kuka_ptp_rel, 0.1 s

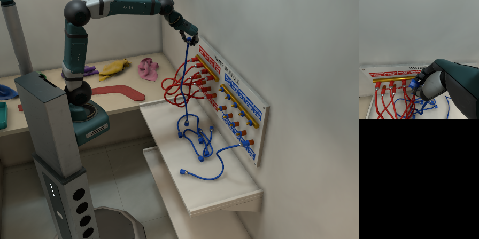R joints 20 3 98 42 49, 582 -148 1315, 31 37 -87, 53 -83 -17, 15, tips 13 35 123, 23 66 128, 3 65 128. Torso joints 718. Base. Camera -600 -1247 2046, 58 56 -59, 70 -72 0

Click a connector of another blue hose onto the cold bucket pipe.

GRIP(0.4)
